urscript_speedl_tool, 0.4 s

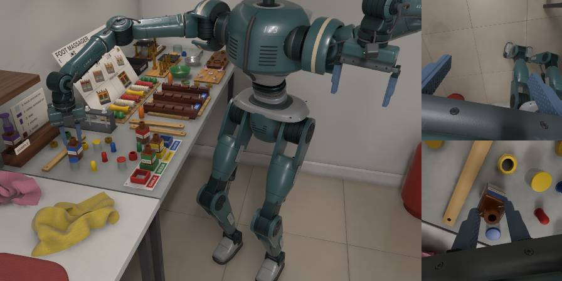R -462 677 1071, -1 100 1, 90 0 44, 36. L 357 380 811, 0 100 0, -82 0 57, 110. Base. Camera 753, 0 53 85, 100 -1 0

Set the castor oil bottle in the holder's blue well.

speedl(in_tool([0.000, 0.000, 0.001, 0.00, 0.00, 0.00]), a=5) # right
rq_move(221) # right
speedl(in_tool([0.000, 0.000, 0.000, 0.00, 0.00, 0.00]), a=5) # left
rq_move(0) # left
set_base([0.000, 0.000, 0.000])
